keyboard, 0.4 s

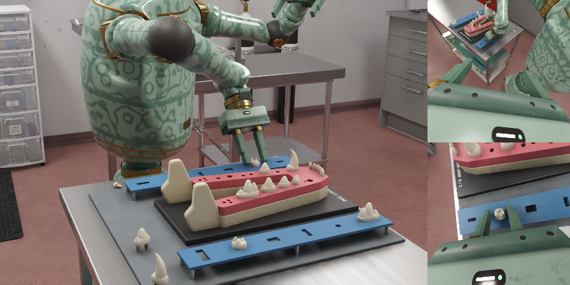R 98 479 1287, 26 79 -55, -91 1 -41, 35. L 230 189 1705, -42 54 -73, -84 8 54, 110. Base. Camera 531, 0 32 95, 100 -1 0

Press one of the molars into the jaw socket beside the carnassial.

R> a1 r5 x35
